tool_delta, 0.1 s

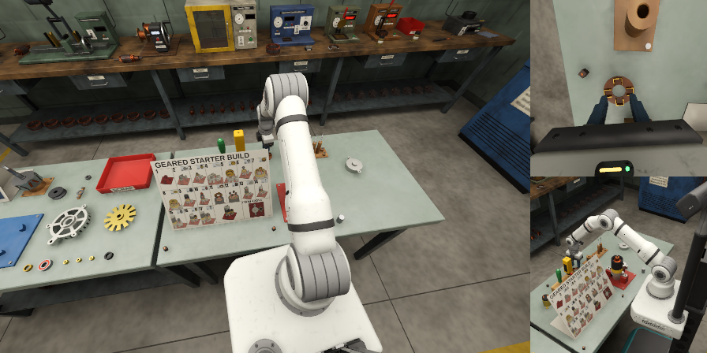R 3 729 727, 0 100 0, 28 0 -96, 39. Base. Head -15 53. Camera 782, 0 80 60, 100 0 0

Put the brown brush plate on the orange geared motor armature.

R501500513500500500535 B500500500 E500500
